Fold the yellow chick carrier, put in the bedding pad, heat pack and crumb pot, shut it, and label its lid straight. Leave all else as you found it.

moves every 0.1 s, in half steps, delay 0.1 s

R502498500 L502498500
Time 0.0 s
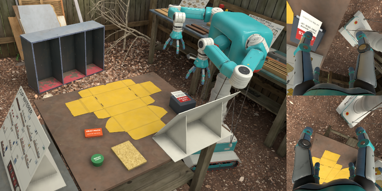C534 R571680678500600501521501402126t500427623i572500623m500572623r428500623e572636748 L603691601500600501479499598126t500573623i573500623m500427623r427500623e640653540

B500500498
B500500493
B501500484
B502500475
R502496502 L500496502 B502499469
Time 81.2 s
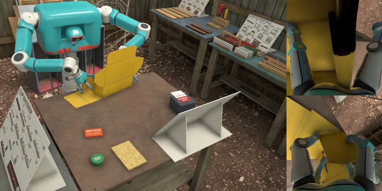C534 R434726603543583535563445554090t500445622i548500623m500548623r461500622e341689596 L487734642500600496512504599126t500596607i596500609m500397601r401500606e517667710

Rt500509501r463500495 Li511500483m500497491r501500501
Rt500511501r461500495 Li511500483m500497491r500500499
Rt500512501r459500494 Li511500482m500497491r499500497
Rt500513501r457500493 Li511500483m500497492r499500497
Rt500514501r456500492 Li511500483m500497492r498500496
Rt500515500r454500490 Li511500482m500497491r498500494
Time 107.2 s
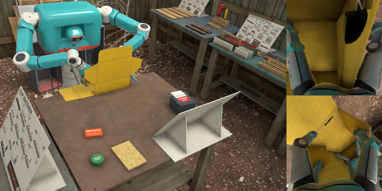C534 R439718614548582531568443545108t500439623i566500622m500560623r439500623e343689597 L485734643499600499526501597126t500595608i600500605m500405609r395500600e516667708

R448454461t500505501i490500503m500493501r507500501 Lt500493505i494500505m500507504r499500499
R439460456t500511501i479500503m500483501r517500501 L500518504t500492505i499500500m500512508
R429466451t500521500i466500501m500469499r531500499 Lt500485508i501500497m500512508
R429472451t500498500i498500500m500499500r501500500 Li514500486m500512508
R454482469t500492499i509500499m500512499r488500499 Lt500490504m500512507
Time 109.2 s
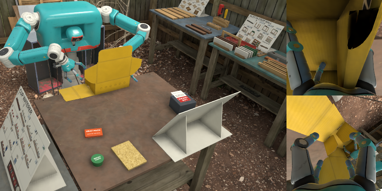C534 R419706600548582532568443546100t500444623i556500623m500557623r443500623e324681592 L485734643501600498524501597075t500544624i602500603m500456623r397500602e516667708

Lt500474492i466500519m500536483r534500519
Lt500479491i464500512m500525486r536500512
R488504503504506502500 Lt500472487i447500502m500521491r553500502
R457518513516524505500 Lt500474489i453500501m500511500
R428528523528540508500e412516520 Lt500476490i460500501m500506503r530500499
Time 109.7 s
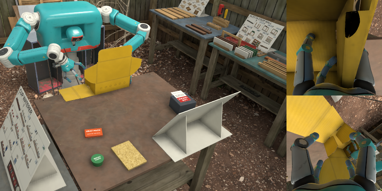C534 R416706600548582532570442542100t500444623i556500623m500557623r443500623e323682592 L485734643500600500525500597013t500526622i564500626m500501608r451500628e516667708

R418532529531544510500 Lt500479490i471500501m500504501r509500500
R420534529531544510500 Lt500473484i459500497m500511491r511500498
R420534529532544508500 Lt500478488i470500500m500509493r502500500
R420534527532544508500t500501500i499500500m500499500r501500500 Lt500485492i484500501m500502498r489500501
R420536527532544508500 Lt500491496i497500501m500495503r475500501
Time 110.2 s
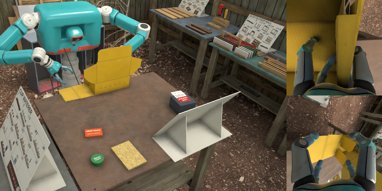C534 R395716608555577532582444493100t500444623i556500623m500557623r443500623e298685600 L485734643498600500525501597012t500524622i556500627m500500613r471500627e516667708

R426544523530538504500 Lt500495498i505500499m500491505r468500499
R435560516524528494500 Lt500498499i510500498m500489506r466500498
R445578508521520487500 Lt500499500i512500498m500489505r468500497
R460592501515512483500 Lt500496500i507500500m500497503r482500498
R474598496509508485500 Lt500497501i507500500m500499502r493500499
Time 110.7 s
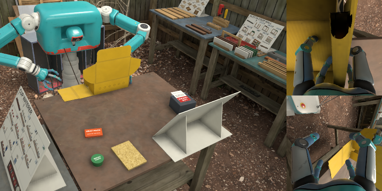C534 R377732613567567533573447457098t500444623i556500623m500556623r444500623e275687617 L486734643499600499525501597022t500523621i560500626m500488620r437500626e516667708

R489594491503506492500 Lt500511502i508500499m500486503r497500499
R503574482500504498500 L496522506t500500501i509500498m500499501r497500499
R520538469 Lt500510501i504500499m500487503r502500500
R528502466 Lt500515500i478500495m500477501r525500499
R522480477 Li474500493r525500498
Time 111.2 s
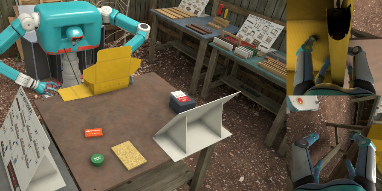C534 R378750608572561532568444453098t500444623i555500623m500556623r444500623e277699625 L486734643498600499525501597038t500529624i561500626m500479623r435500625e516667708

R511482493 Li472500492m500478499
R504490500500502500500 Li481500494m500482500r509500498
Li500500502m500485500r503500500
Li507500505m500490500r501500500
L500498500500500500500i509500504 B500500500
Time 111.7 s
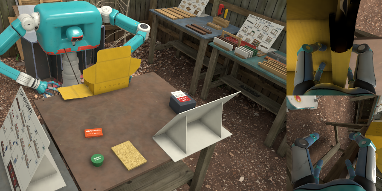C534 R380747606572562531568444453098t500444623i555500623m500556623r444500623e279699623 L486734642500600499524501597075t500542623i535500620m500454623r458500623e516667708

Lm500498500r499500500
Li503500501m500505500
Lm500507500
hold
L500502502
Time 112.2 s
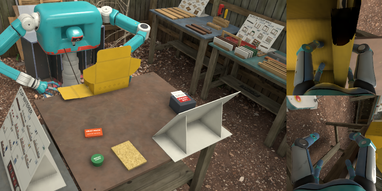C534 R380747606572562531568444453098t500444623i555500623m500556623r444500623e279699623 L486734642500600499524501597074t500542623i542500623m500455623r458500623e516667708

R502494500 L498506504m500502501
R502490500 L498512506502500500500
R502486500 L497518508
R504482502 L497522510
R510466503500498500500 L497522512504498498500
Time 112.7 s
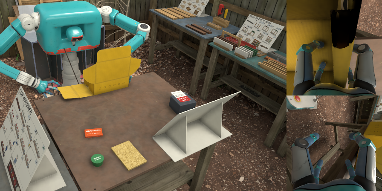C534 R380745606572562531568444453098t500444623i555500623m500556623r444500623e279698622 L485734642499600499525501597072t500542623i541500623m500457623r458500623e516667708

R514448505500494500500 Li502500501m500501500
R518434505500488500500
R522430503502480500500
R532430496500476500500 Li503500501
R541434491500476500500
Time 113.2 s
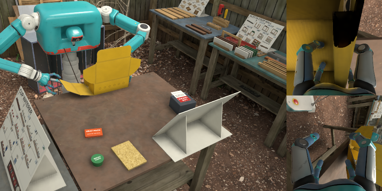C534 R385730607568561539573444460097t500444623i555500623m500555623r444500623e281694616 L485734642499600499524501597072t500542623i541500623m500457623r458500623e516667708

R549440487500478500500m500501500 Li504500501m500502500
R553446481500482500500m500502499
R559454480500488500500
R563458480
R565462482500502500500 Li505500502m500503500
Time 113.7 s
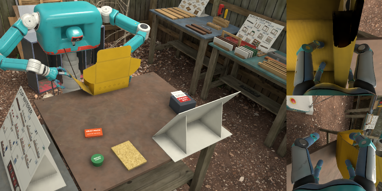C534 R398716603561561550578444472097t500444623i555500623m500555623r444500623e297691604 L485734642499600499524501597072t500542623i541500623m500457623r458500623e516667708

R567466486500506500500m500503500
R571470495500510500500
R570472503500512500500 Li506500502
R567478514500510500500
R563484524
